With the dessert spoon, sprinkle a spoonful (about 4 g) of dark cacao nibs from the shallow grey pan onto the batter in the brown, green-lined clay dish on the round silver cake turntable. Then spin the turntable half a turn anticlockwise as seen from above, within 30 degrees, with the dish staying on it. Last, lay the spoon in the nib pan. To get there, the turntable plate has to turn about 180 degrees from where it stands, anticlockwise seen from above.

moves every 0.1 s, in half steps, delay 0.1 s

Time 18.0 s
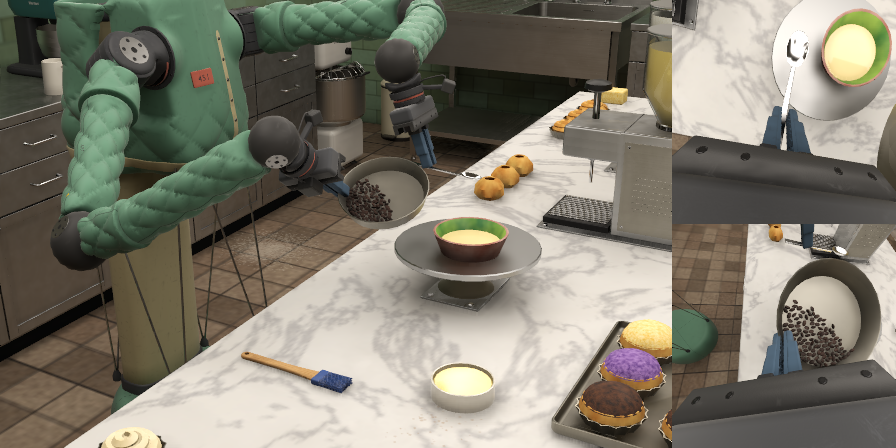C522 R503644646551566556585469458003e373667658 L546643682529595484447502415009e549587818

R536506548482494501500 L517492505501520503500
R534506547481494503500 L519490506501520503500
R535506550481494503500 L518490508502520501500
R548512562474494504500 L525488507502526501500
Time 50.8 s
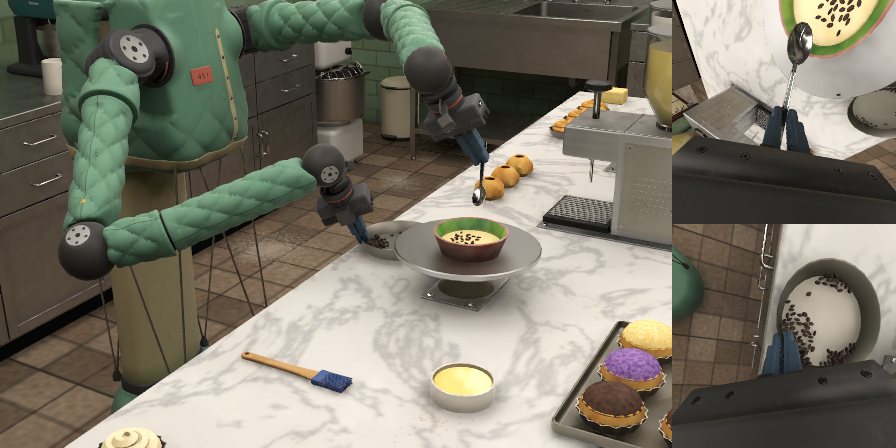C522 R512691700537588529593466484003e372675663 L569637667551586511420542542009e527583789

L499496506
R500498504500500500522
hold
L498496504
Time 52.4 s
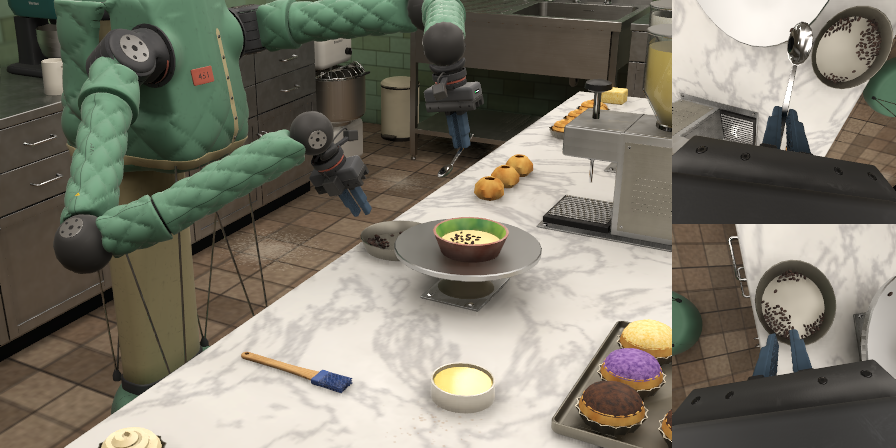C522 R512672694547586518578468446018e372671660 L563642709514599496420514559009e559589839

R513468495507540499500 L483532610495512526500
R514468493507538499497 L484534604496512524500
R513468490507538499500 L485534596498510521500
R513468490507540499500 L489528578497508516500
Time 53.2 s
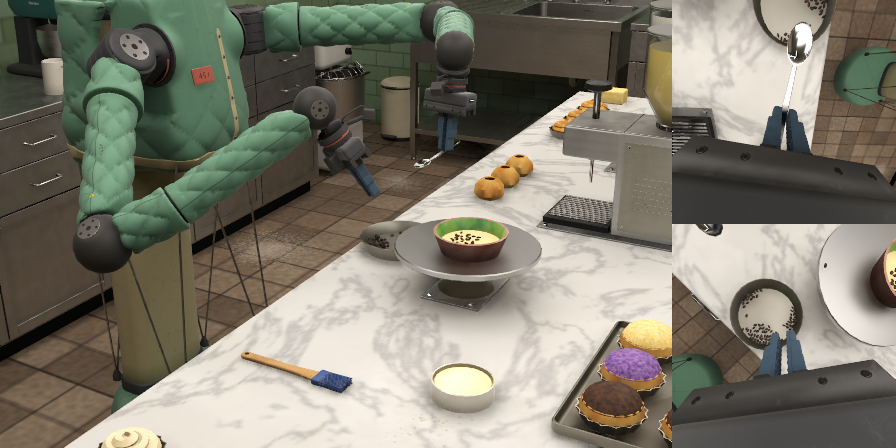C522 R518660690553584498535475409009e381672662 L559652737492599491426500567009e567601869

R515472491506540501500
R517476492507540499500
R519478491507540499500
R521484487507538499500
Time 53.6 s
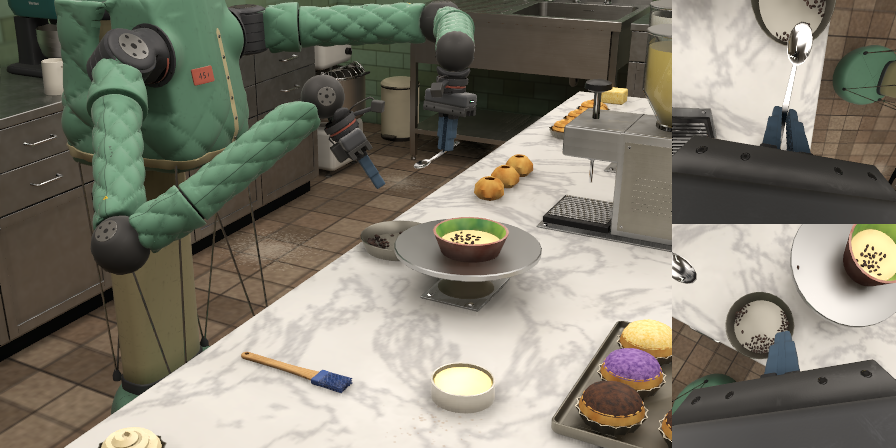C522 R522655687551585487507481402000e390673664 L559652737491599492426499567009e567601869

R523490486507540499500
R523492486507540499500e544498508
R525494487506538501500e539476495
R526496485506538501500e535464489
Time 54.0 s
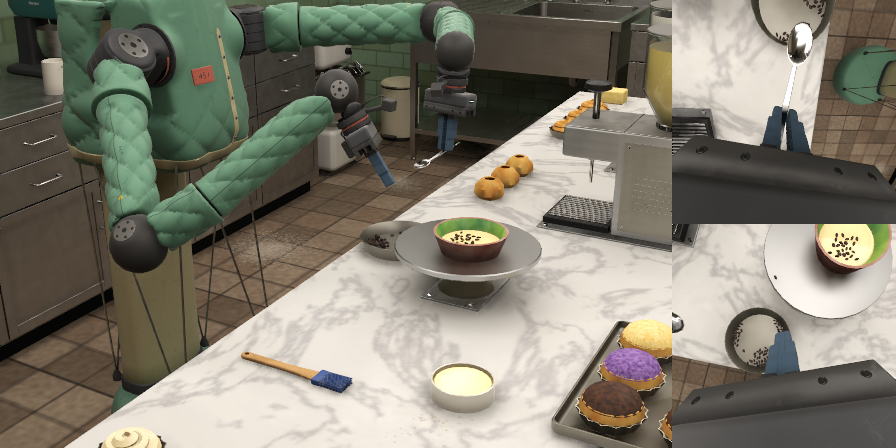C522 R527654684547586478479486403000e398671664 L559652737491599492426499567009e567601869

R526496485507538499500e530456485
R526496485507540499500e531450483
R524496484507540499500e535456489
R525496487507538499500e538458492
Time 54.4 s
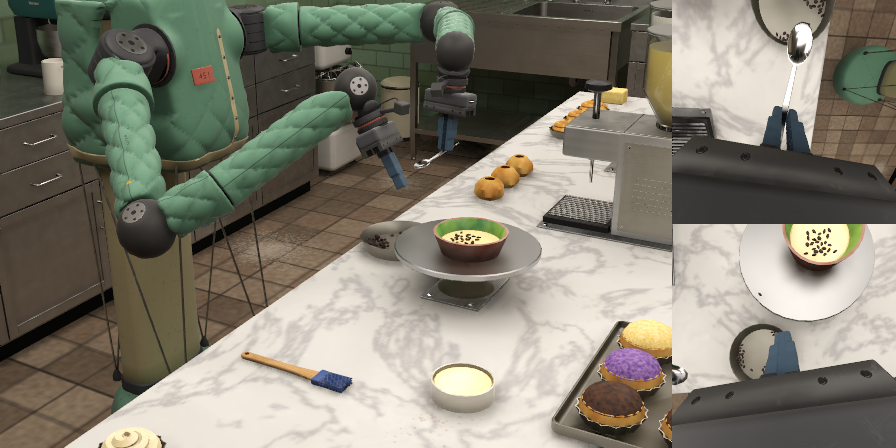C522 R532654680540587470455490411000e402664661 L559652737491599492426499567009e567601869

R527496488507538499500e539450491
R525496487507540499500e538440488
R525496487507540499500e540448493
R525498487507538499500e543460501
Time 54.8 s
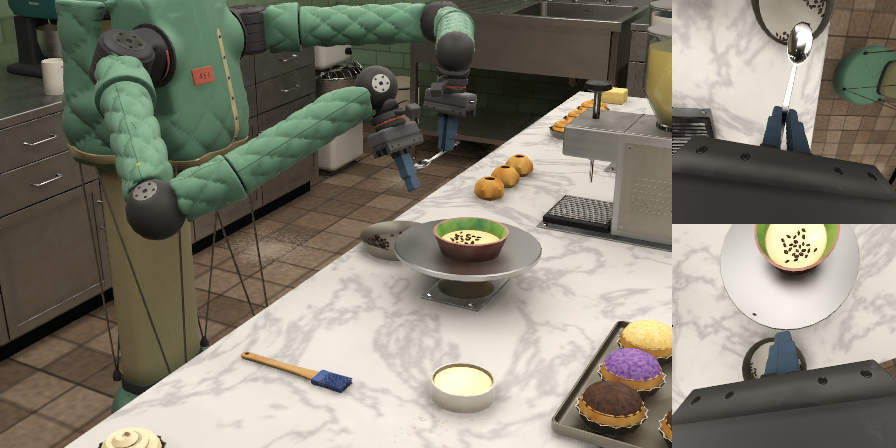C522 R538654676530588464429496430000e410650658 L559652737491599492426499567009e567601869

R525506487507538499500e545468506
R525516487507538499500e543474507
R524528489507536499500e542480509
R521528492504528500500e537490511
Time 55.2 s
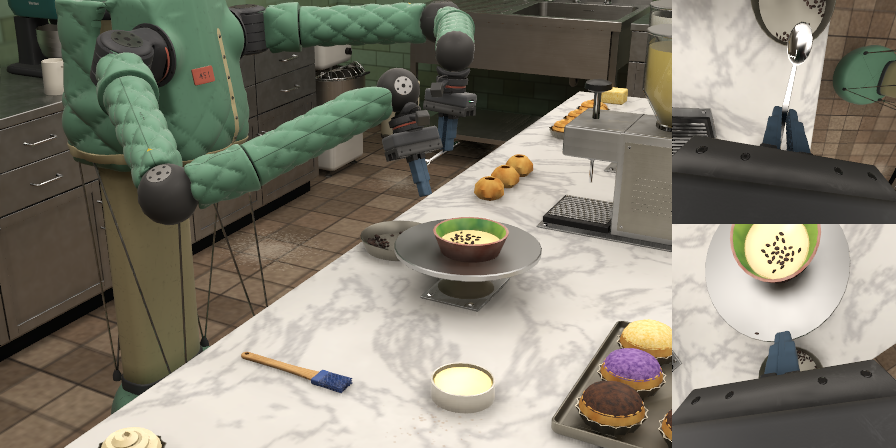C522 R544659673520590462412499452000e416644658 L559652737491599492426499567009e567601869

R515520496503518499500e529502513
R507512499503510499500
hold
hold
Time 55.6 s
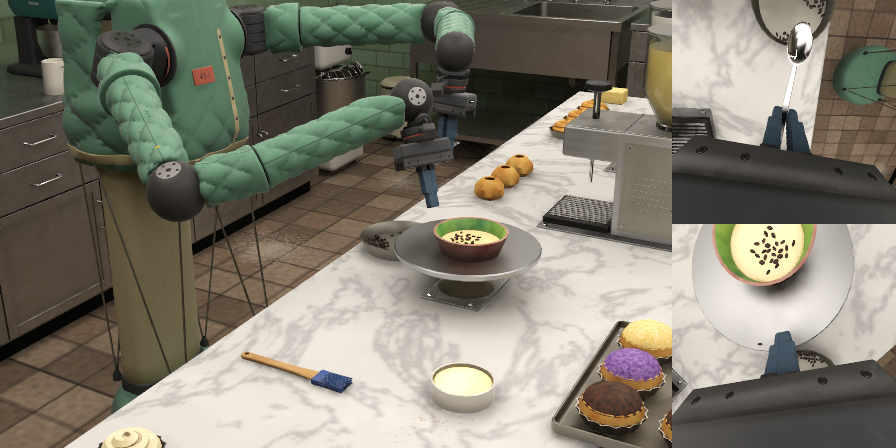C522 R546662672517591462408500460000e419643659 L559652737491599492426499567009e567601869

R498496504500500500500
hold
hold
hold
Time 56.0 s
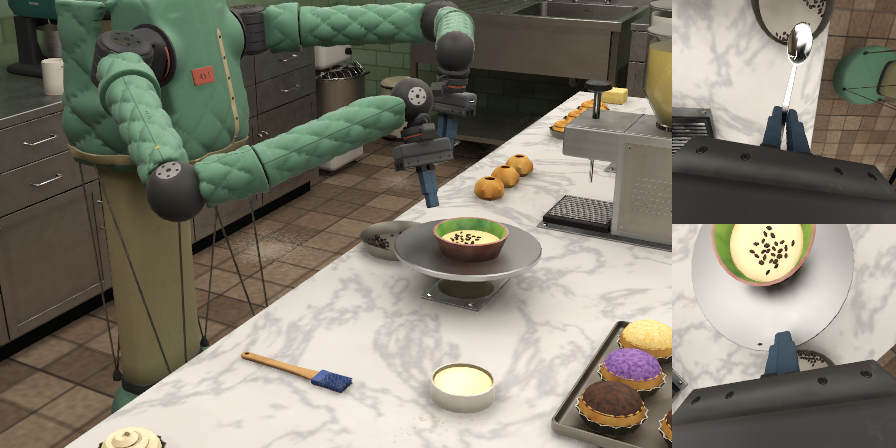C522 R546662672517591462408500460000e419644659 L559652737491599492426499567009e567601869

L501498503
hold
hold
hold
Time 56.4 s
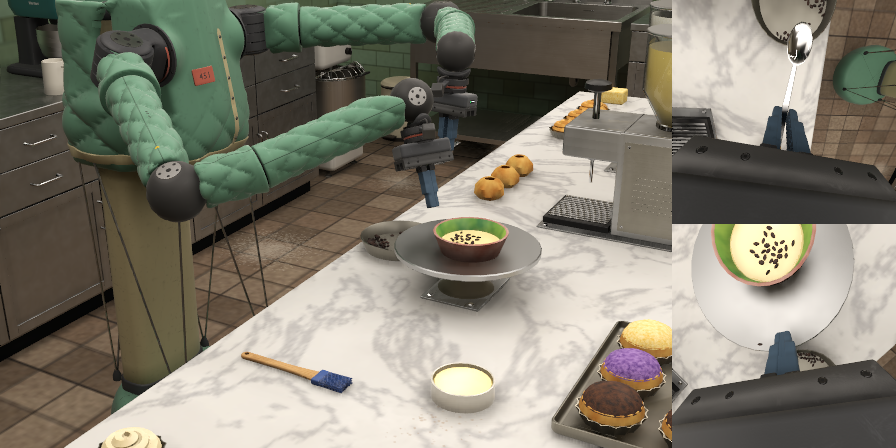C522 R546662672517591462408500460000e419644659 L559652737491599492426499567009e567601869

R499504502
R500514500
R498526499
R498532499
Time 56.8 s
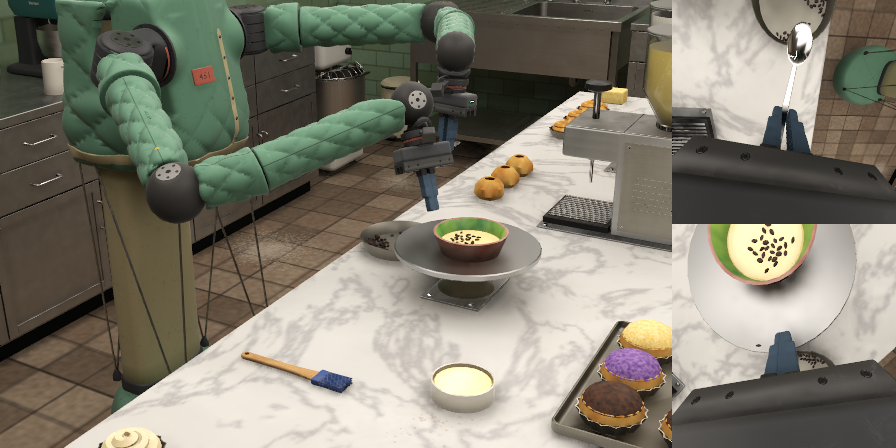C522 R546665671517591462408500460000e419644659 L559652737491599491426499567009e567601869

R498526499
R498516499
R499510502
R497510503
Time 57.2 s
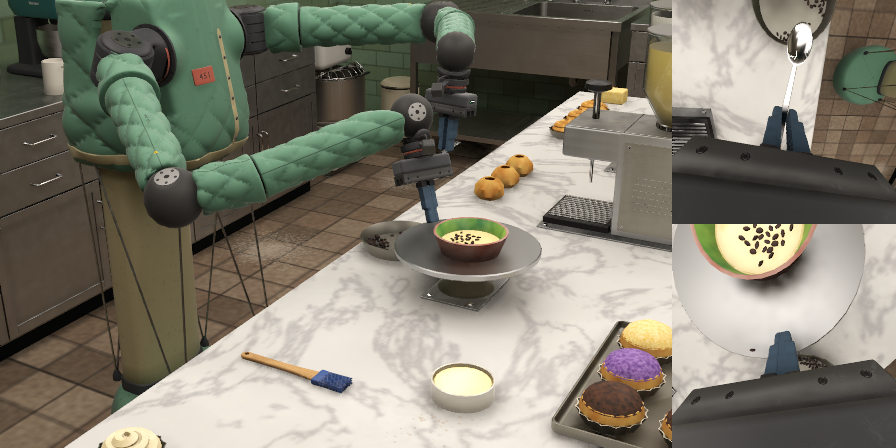C522 R546671671517591462408500460000e417647660 L559652737491599492426499567009e567601869

R492504499497498501500
R482502492499494502500
R468502478500486500500
R455502463500480500500
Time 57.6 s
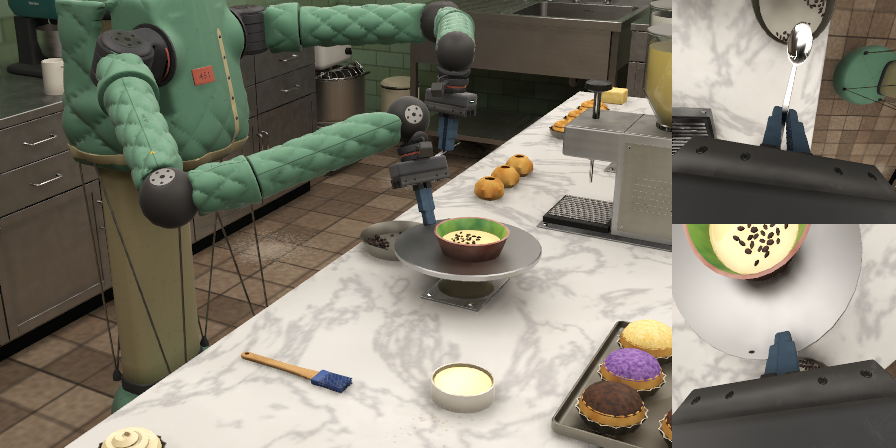C522 R543671668519590462410500456000e412647658 L559652737491599491426499567009e567601869

R447502445500476500500
R448502432500472500500
R459502422500470500500
R471502416499468502500
